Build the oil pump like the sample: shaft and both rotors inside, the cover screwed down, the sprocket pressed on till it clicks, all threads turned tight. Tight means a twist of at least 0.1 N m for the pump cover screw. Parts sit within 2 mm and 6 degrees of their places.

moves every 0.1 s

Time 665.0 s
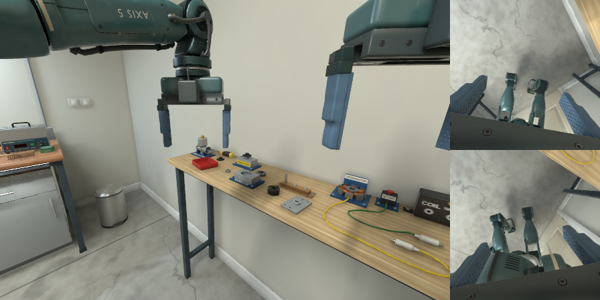C516 R545513294500600499600500493110e595486248 L485523338500600500600500493110e438489282 E504516

hold
E499510
E496535
E492567
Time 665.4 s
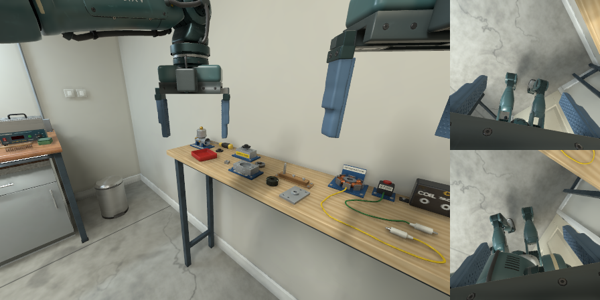C519 R544512295500600499600500493110e595485248 L484522338500600500600500493110e438488282 E504519

E489595
E488606
E489597
E492569
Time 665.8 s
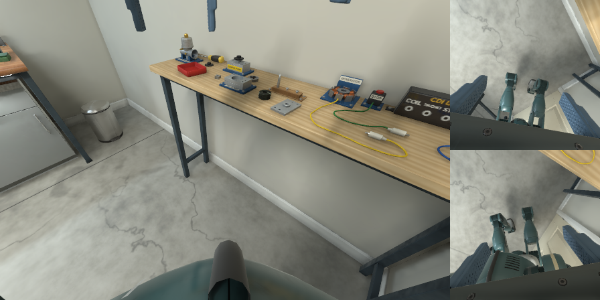C545 R541501300500600499600500498110e594474256 L478511340500600500600500499110e435477282 E501545

hold
hold
hold
hold
hold
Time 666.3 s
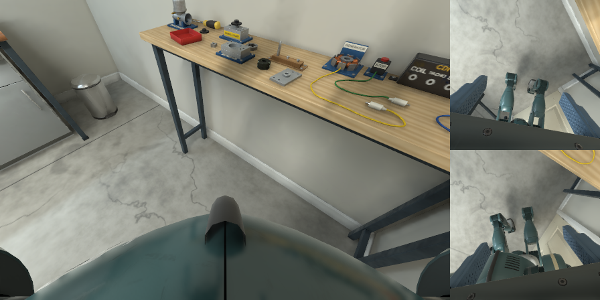C550 R540499301500600499600500499110e594473258 L477510340500600500600500500110e435475282 E500550

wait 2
R500498500 L500498500
R500494500e500494500 L500494500e500494500
R500487500e500486500 L500487500e500486500
R500481500e500481500 L500481500e500481500
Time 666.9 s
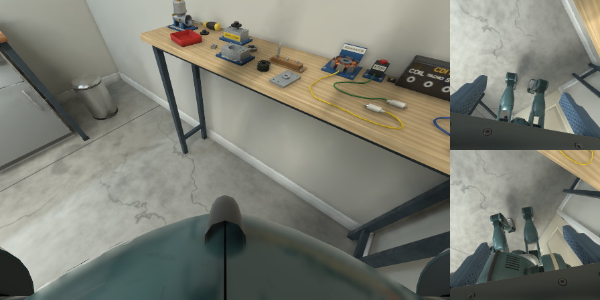C550 R540499301500600499600500499110e593472258 L477509340500600500600500500110e435475282 E500550

R500477500e499479500 L500477500e501480500
R500474500e498479500 L500474500e502479500
R500477500e499479500 L500477500e501480500
R500480500e500480500 L500479500e500480500
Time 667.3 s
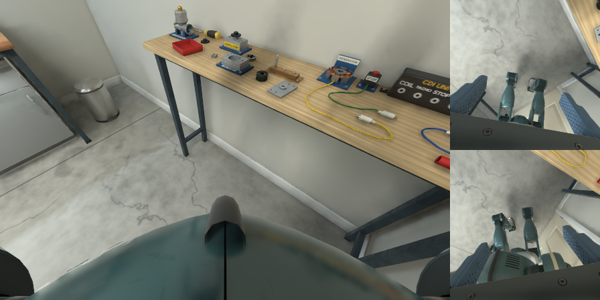C550 R540497301500600499600500499110e593471259 L477508340500600500600500500110e436474282 E500550

R500481500e500480500 L500481500e500480500
R500481500e501480500 L500481500e499480500
R500480500e501480500 L500481500e499479500
R500480500e501480500 L500481500e499480500
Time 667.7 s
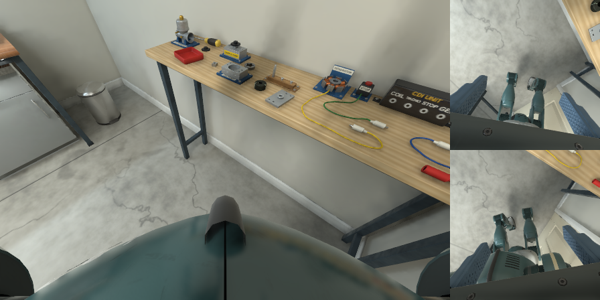C550 R540498302500600499600500499110e593472259 L477508340500600500600500500110e435475282 E500550

R500479500e500480500 L500479500e500480500
R500480500e500480500 L500479500e500479500
R500480500e500479500 L500480500e500479500
R500480500e500480500 L500480500e500479500
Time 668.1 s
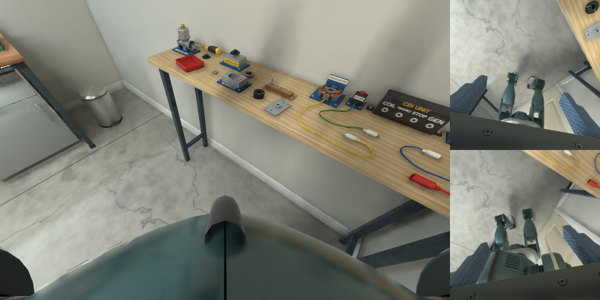C550 R540498302500600499600500499110e593472259 L477508340500600500600500500110e435475282 E500550

R500479500e500480500 L500479500e500480500
R500482500e501480500 L500482500e499480500
R500487500e503481499 L500487500e497480500
R500494500e502489499 L500494501e498488500
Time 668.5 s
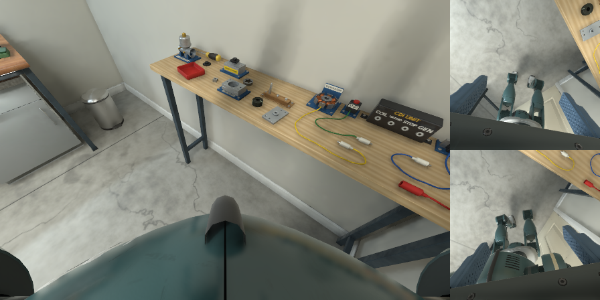C550 R540499302500600499600500499110e593472259 L477509340500600500600500500110e435475282 E500550

R500498500 L500498500
hold
hold
L500499500
hold
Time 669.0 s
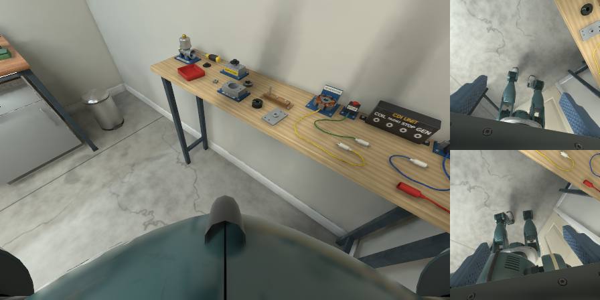C550 R540499301500600499600500499110e594472258 L477509340500600500600500500110e435475282 E500550

B501501499
B505504495
B509508490
B514512484
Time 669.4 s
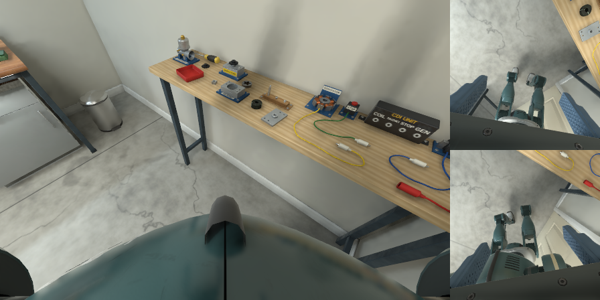C550 R540499301500600499600500499110e593472259 L477509340500600500600500500110e435475282 E500550

B519516480
B523519475
B527522471
B530525467
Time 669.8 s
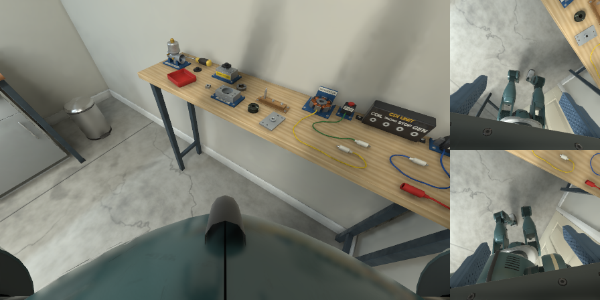C550 R540499301500600499600500499110e593472259 L477509340500600500600500500110e434475285 E500550

B534527464
B537529461
B539531458
B542534454
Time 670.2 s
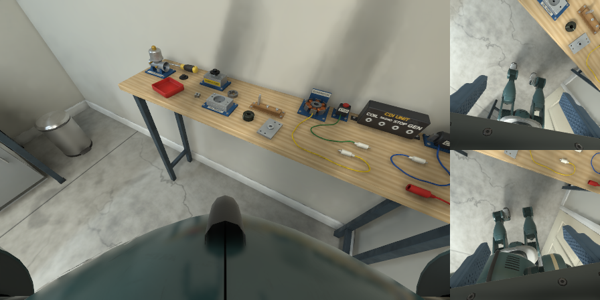C550 R540499301500600499600500499110e592472259 L477509340500600500600500500110e434475286 E500550

B543535453
B545536451
B546536451
B546536451
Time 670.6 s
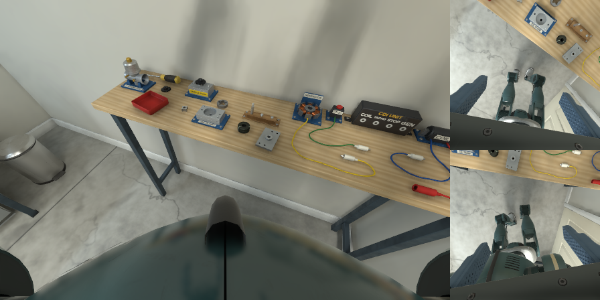C550 R540499301500600499600500499110e594472258 L477509340500600500600500500110e435475282 E500550

B545535452
B544535453
B543534454
B541533456
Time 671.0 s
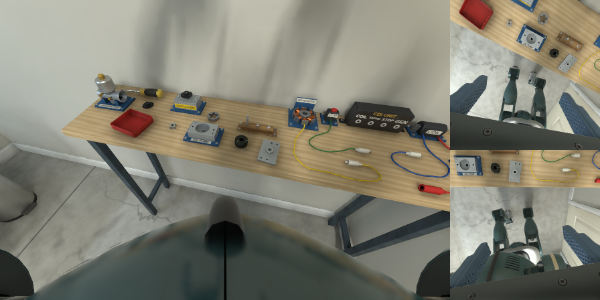C550 R540499301500600499600500499110e592472259 L477509340500600500600500500110e434475286 E500550

B539531458
B536528461
B533526465
B529524469
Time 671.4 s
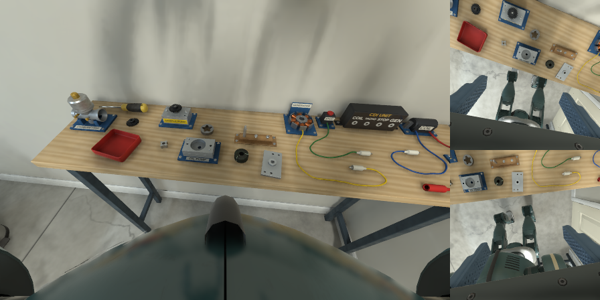C550 R540499301500600499600500499110e594472258 L477509340500600500600500500110e435475282 E500550

B525521472
B521518476
B517514481
B513511486
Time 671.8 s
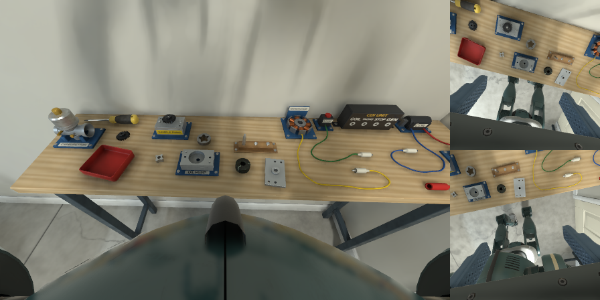C550 R540499301500600499600500499110e594472258 L477509340500600500600500500110e435475282 E500550

B508507491
hold
hold
hold
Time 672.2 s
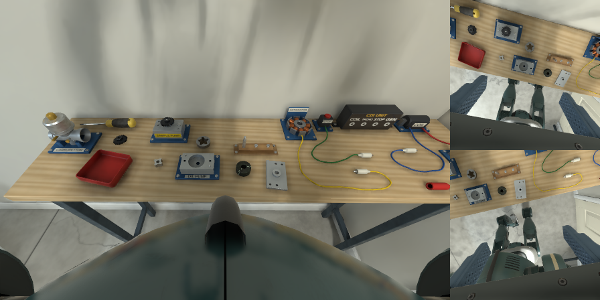C550 R540499301500600499600500499110e594472258 L477509340500600500600500500110e435475282 E500550

hold
hold
R497512505500500500460 L491511500500499500460
R494524510500500500460 L482524500500499500460e473507502
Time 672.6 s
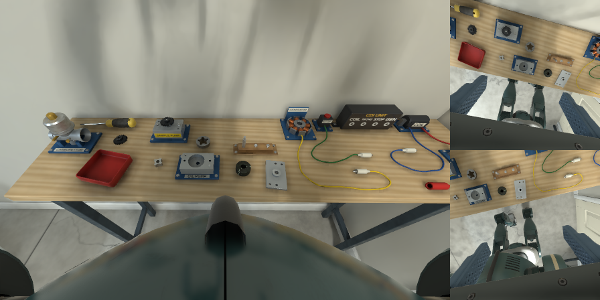C550 R540500302500600499600500499110e594473259 L477510340500600500600500500110e433475282 E500550

R490535516500500500460 L473534502500499500460e464510503
R488541519500500500460 L468539502500498500463e463511501
R488544519500500500460 L468541501500498500500e461516502
R488544518500500500460e500514526 L468541501500498500500e462521503
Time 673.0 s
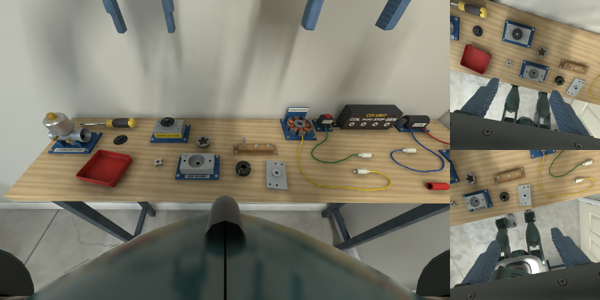C550 R535518310501600499600499499073e593476266 L463528341500600500600500503072e416481283 E500550

R488544519500500500460e499516527 L467542501e463525503
R488545520500500501461e495513524 L466543501499498500500
R487544520e491509521 L467542501e469525500
R488544519 L468541501500498500500e469528500
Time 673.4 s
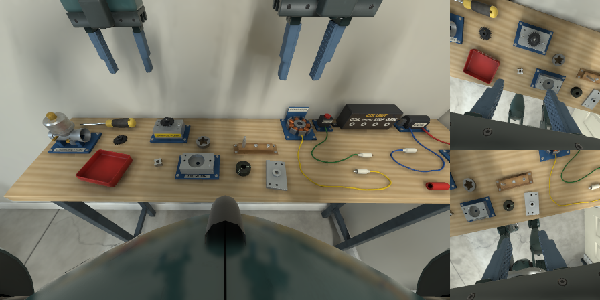C550 R530535317500600499600500499041e591481277 L450544342500600500600500505062e402491283 E500550

R488545520 L467543501500498500500e471528498
R487545520 L467542502500498500500e473530497
R487544519 L467541502500498500500
R488545519501501500500 L467542501500498500500
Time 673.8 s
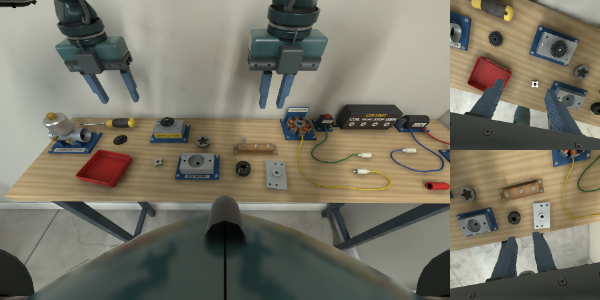C550 R524558327500600499600500499025e585487288 L434565343500600500600500509062e390504282 E500550

R488544519 L468541501500498500500e480528494
R488545519 L469540501500498500500e482528494
R488543519 L474533501
R488541518 L480524501500499501500
